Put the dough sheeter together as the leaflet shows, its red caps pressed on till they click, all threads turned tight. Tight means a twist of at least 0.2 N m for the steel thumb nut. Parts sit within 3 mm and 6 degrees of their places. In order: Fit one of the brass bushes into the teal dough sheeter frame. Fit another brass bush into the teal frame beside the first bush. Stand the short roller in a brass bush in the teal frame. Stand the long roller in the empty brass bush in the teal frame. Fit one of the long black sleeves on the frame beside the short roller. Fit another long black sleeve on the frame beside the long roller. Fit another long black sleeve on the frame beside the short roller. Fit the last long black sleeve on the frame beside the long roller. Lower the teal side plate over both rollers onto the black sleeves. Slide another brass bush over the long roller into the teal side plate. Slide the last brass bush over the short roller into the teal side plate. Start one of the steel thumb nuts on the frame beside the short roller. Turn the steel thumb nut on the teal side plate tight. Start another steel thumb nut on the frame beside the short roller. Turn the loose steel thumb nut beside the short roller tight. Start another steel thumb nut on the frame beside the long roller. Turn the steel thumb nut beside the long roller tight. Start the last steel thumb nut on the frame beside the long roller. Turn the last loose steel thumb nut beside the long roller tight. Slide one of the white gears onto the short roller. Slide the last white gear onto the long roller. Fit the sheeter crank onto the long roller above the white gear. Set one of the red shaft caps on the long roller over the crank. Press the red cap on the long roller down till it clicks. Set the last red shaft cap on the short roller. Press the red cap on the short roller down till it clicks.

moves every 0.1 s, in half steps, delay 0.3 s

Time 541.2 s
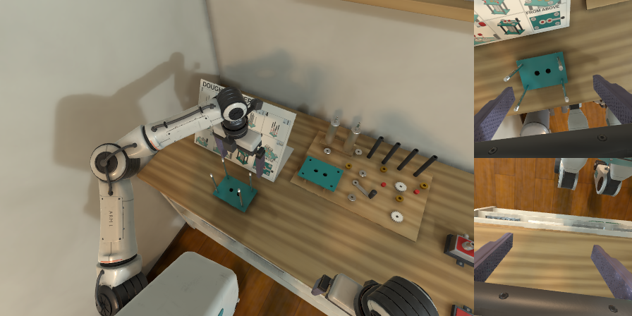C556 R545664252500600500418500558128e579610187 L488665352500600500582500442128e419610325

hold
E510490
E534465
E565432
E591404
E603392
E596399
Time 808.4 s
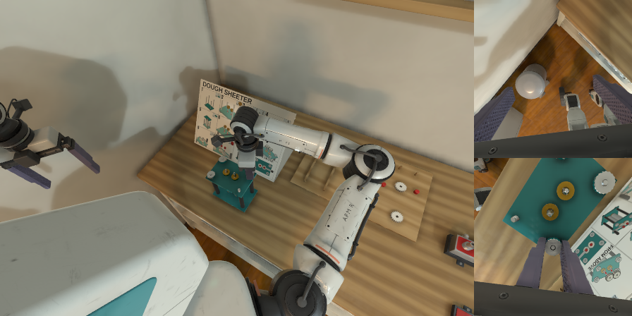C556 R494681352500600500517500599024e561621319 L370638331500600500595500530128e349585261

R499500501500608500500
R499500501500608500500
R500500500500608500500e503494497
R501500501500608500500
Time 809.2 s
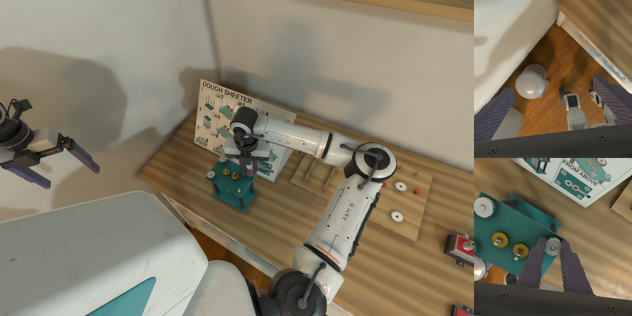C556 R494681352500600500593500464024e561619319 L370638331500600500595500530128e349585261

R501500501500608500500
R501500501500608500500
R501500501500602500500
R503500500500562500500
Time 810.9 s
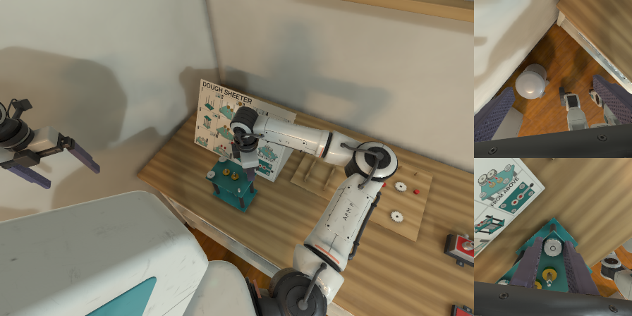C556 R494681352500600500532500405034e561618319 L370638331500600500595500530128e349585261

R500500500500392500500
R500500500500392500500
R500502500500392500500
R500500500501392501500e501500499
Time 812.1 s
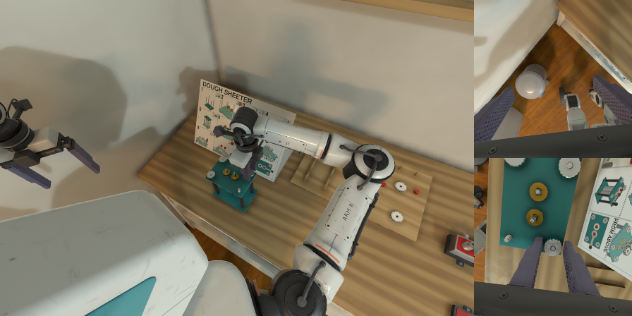C556 R494681352500600500531500595034e561620319 L370638331500600500595500530128e349585261

R500500500500392500500
R500500500500392500500e500500500
R500500500500392500500
R501500501501392499500
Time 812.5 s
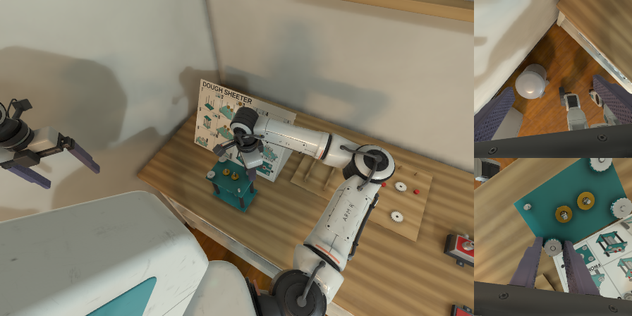C556 R494681352500600500459500591034e561621319 L370638331500600500595500530128e349585261

R503500500500392497500
R500500500499392499500e499498501
R499500499500416500500
R500500500500460500500
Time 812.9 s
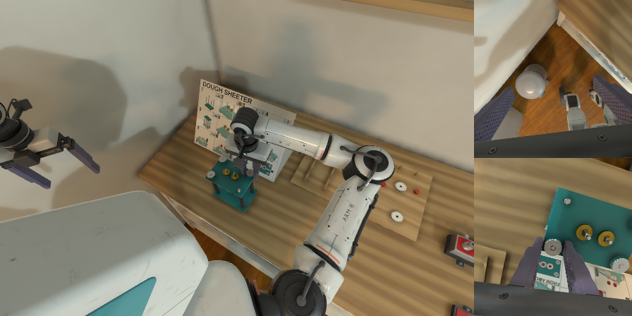C556 R494681352500600500402500521034e561622319 L370638331500600500595500530128e349585261

hold
R499500501500500500500
hold
R500500500500500500466
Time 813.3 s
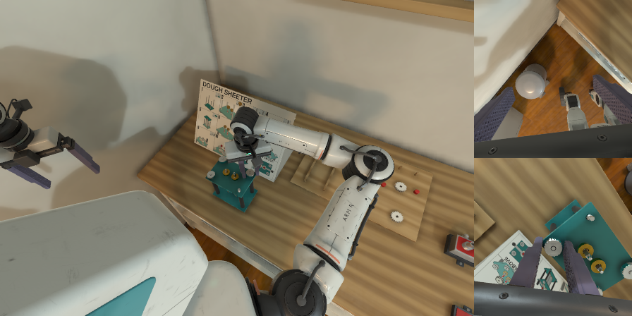C556 R494681352500600500402500483034e561622319 L370638331500600500595500530128e349585261

hold
hold
hold
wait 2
R500500500500526500500
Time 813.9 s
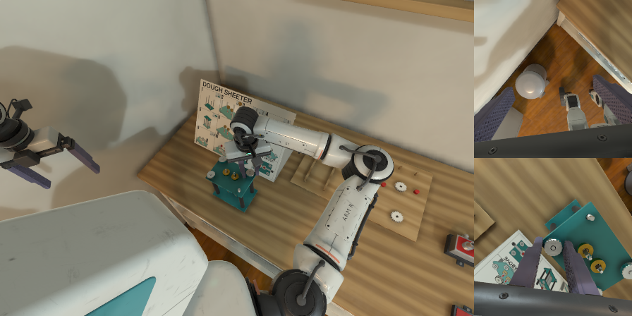C556 R494681352500600500402500483031e561622319 L370638331500600500595500530128e349585261

R500500500500570500500
R500500500500598500500
R500500500500606500500
R500500500500608500500e503492497
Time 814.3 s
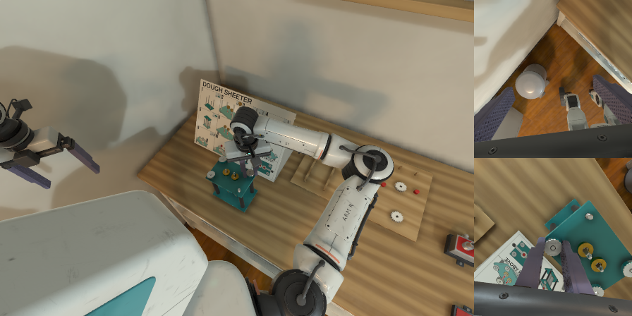C556 R494681352500600500400500491026e561622319 L370638331500600500595500530128e349585261

R500500500500610500500
R500500500500610500500
R500500500500608500500
R500500500500608500500
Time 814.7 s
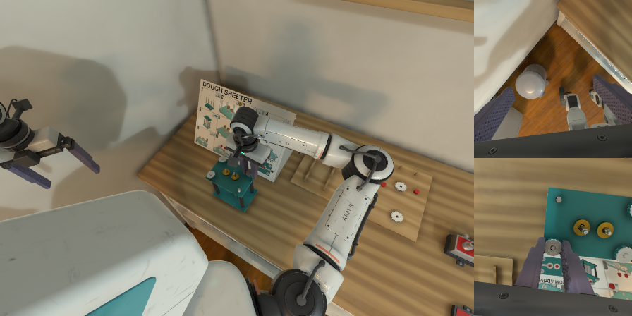C556 R494681352500600500430500572026e561621319 L370638331500600500595500530128e349585261

R500500500500608500500e503492497
R500500500500608500500
R500500500500608500500
R500500500500608500500
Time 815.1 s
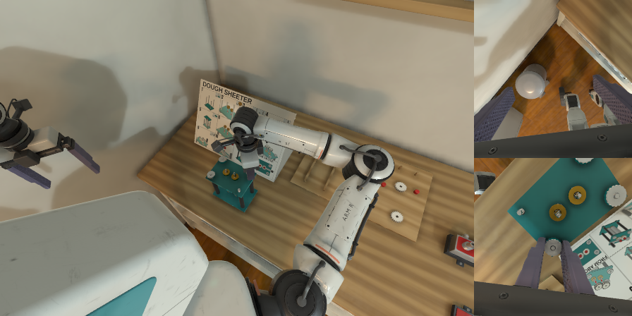C556 R494681352500600500496500600026e561621319 L370638331500600500595500530128e349585261

R500500500500610500500
R500500500500610500500e503492497
R500500500500608500500
R500500500500608500500
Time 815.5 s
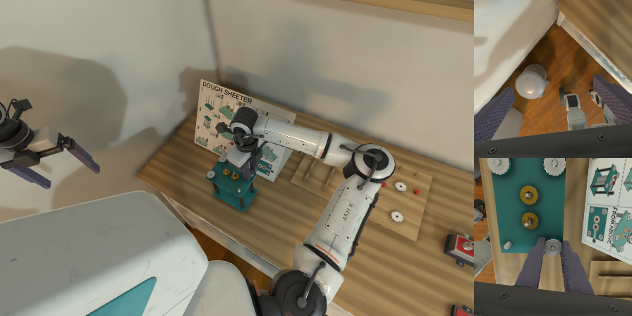C556 R494681352500600500571500570026e561620319 L370638331500600500595500530128e349585261

R500500500500608500500
R500500500500608500500
R500500500500608500500e503492497
R500500500500610500500
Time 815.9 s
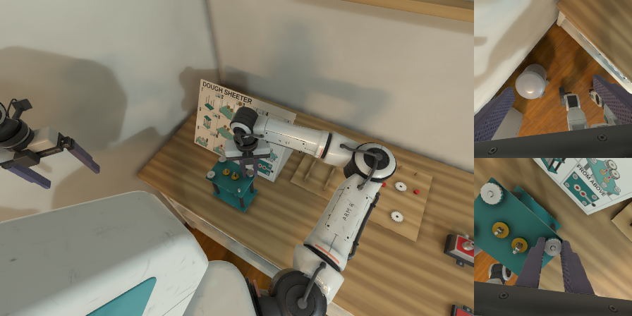C556 R494681352500600500600500493026e561619319 L370638331500600500595500530128e349585261

R500500500500610500500
R500500500500608500500
R500500500500608500500e499490499
R500500500500584500500
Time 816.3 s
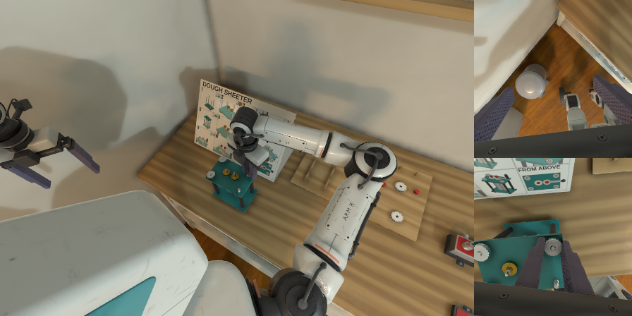C556 R494681352500600500562500422026e561618319 L370638331500600500595500530128e349585261

R500500500500540500500
hold
hold
R500500500500500500510
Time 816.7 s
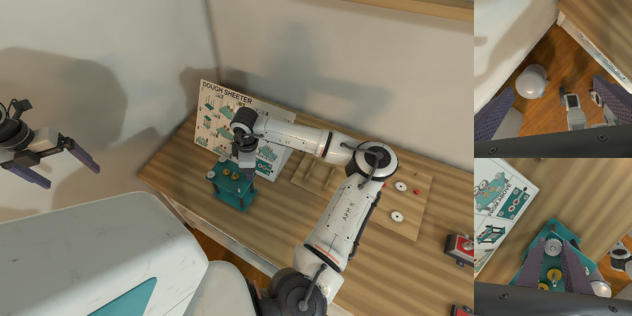C556 R494681352500600500491500400026e561617319 L370638331500600500595500530128e349585261

R500500500500500500508
hold
hold
R500500500500492500500
R500500500500454500500
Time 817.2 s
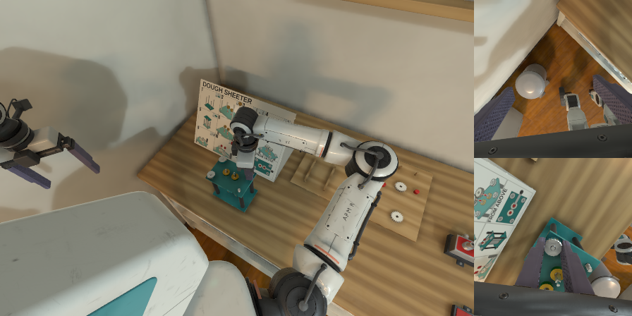C556 R494681352500600500486500401034e561617319 L370638331500600500595500530128e349585261

R500500500500416500500
R500500500500400500500
R500500500500398500500
R500500500500396500500
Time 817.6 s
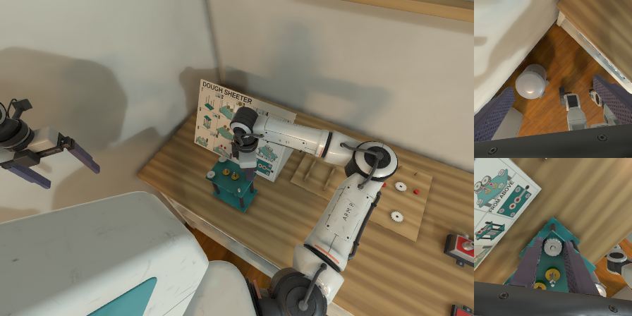C556 R494681352500600500520500402034e561618319 L370638331500600500595500530128e349585261

R501500501500396500500e500498500
R501500501501398501500
R500500500501398501500
R500502500501396499500
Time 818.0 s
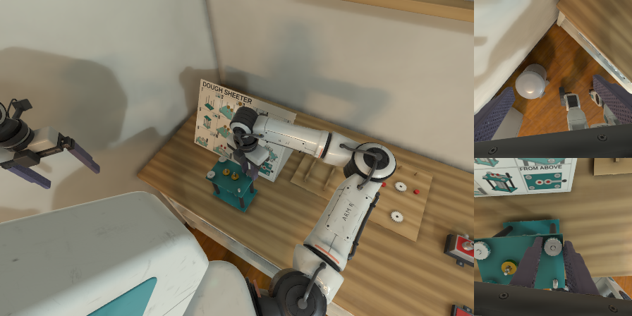C556 R494681352500600499584499446034e561619319 L370638331500600500595500530128e349585261

R500500500501396499500
R499500499500396500500e501498499
R499500499500396500500
R500500500500396500500
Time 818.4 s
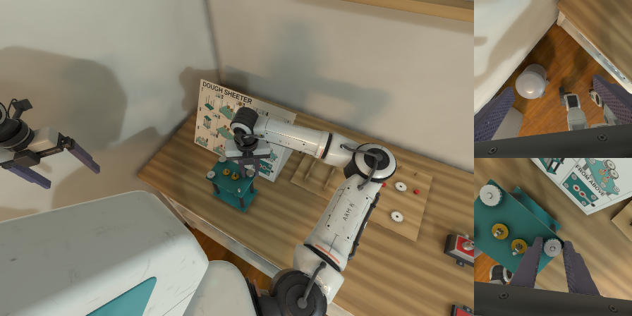C556 R494681352500600500599500513034e561619319 L370638331500600500595500530128e349585261

R500500500500398500500
R500500500500398500500
R500500500500396500500
R500500500500396500500e500500500
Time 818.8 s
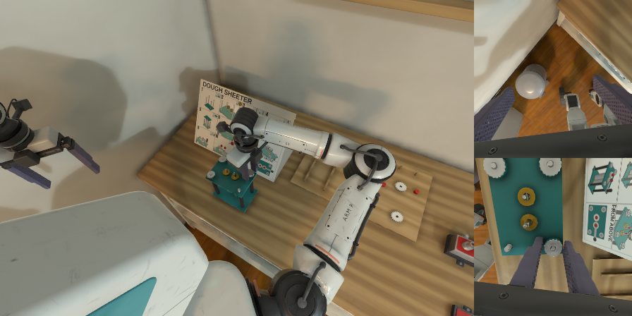C556 R494682352500600500560500580034e561620319 L370638331500600500595500530128e349585261

R500500500500398500500
R500500500501398499500
R500500500501396499500
R500500500499396499500e499498501
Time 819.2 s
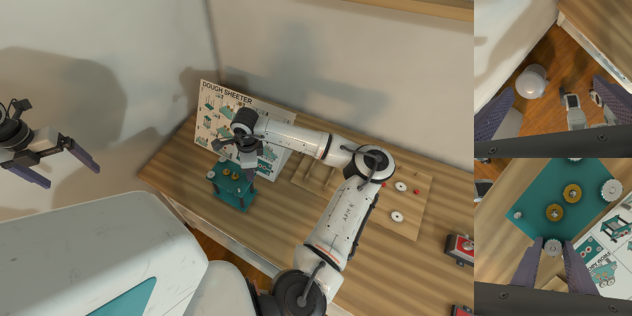C556 R494681352500600500475500597034e561621319 L370638331500600500595500530128e349585261

R500500500499396499500
R500500500500396500500
R500500500500404500500
R501500501500442500500
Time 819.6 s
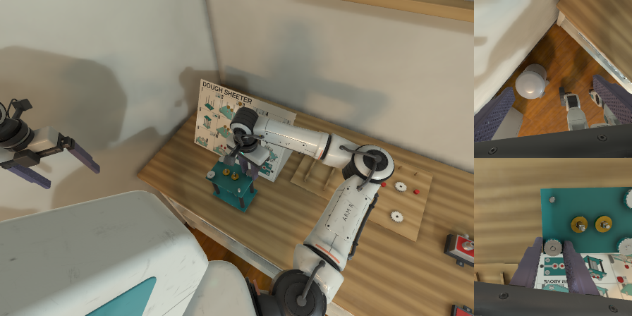C556 R494681352500600500413500550034e561621319 L370638331500600500595500530128e349585261

R500500500500480500500
hold
hold
R500500500500502500466
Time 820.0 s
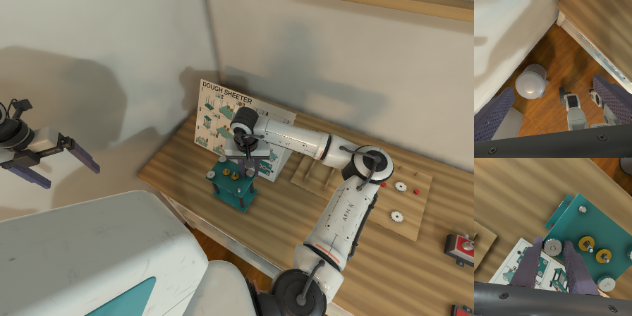C556 R494682352500600500400500506034e561622319 L370638331500600500595500530128e349585261

hold
hold
hold
R500500500500506500500
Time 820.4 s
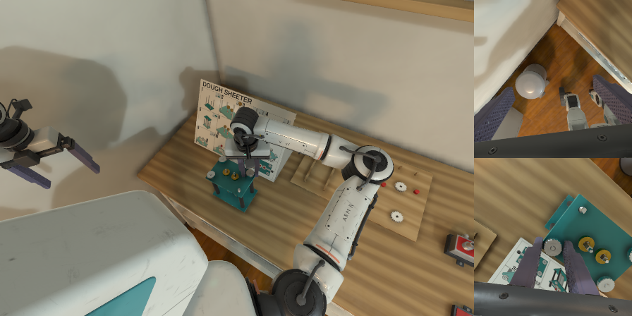C556 R494681352500600500400500506026e561622319 L370638331500600500595500530128e349585261

R500500500500542500500
R500500500500580500500e501494499
R500500500500596500500
R500500500500598500500
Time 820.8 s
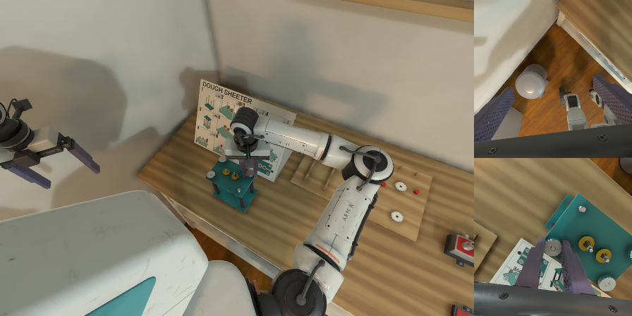C556 R494681352500600500401500512026e561622319 L370638331500600500595500530128e349585261

R500500500500598500500
R500500500500598500500e503492497
R500500500500598500500
R500500500500598500500
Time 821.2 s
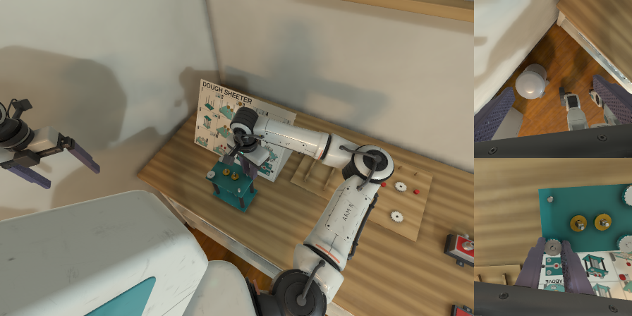C556 R494681352500600500434500575026e561622319 L370638331500600500595500530128e349585261

R500500500500598500500
R500500500500600500500
R500500500500600500500e501494499
R500500500500598500500
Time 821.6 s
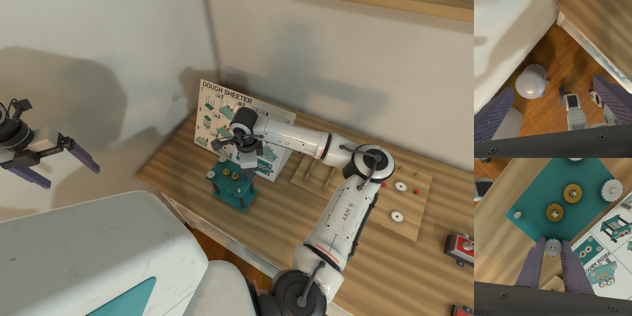C556 R494682352500600500513500599026e561621319 L370638331500600500595500530128e349585261

R500500500500598500500
R500500500501598501500
R500500500501598501500e504494496
R500500500500600500500
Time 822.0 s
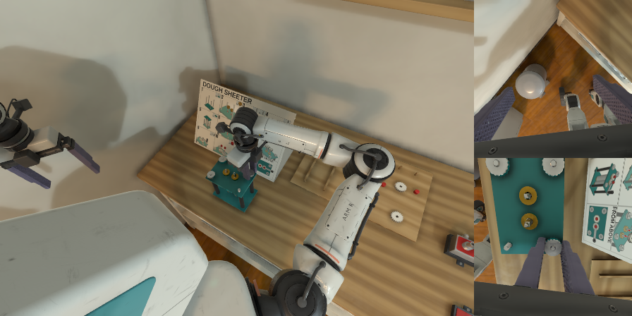C556 R494682352500600500572500570026e561620319 L370638331500600500595500530128e349585261

R500500500500600500500
R500500500500598500500
R500500500500598500500
R500500500500598500500e503492497
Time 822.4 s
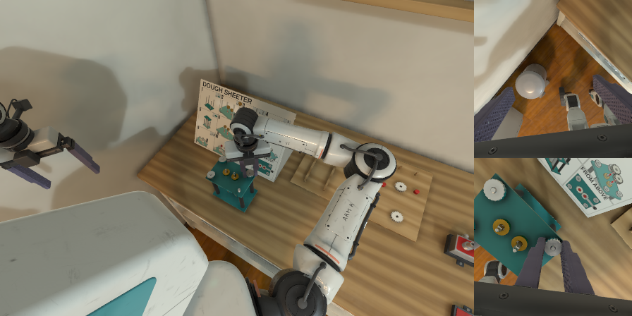C556 R494682352500600500600500501026e561619319 L370638331500600500595500530128e349585261

R500500500500598500500
R500500500500592500500
R500500500501558501500
hold
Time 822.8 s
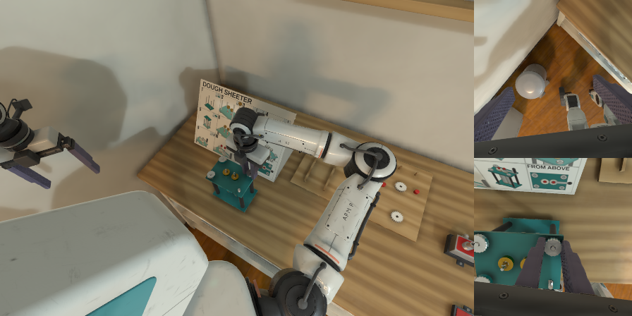C556 R494682352501600500573500432026e561618319 L370638331500600500595500530128e349585261

hold
hold
R500500500499544501500
R500500500499580501500
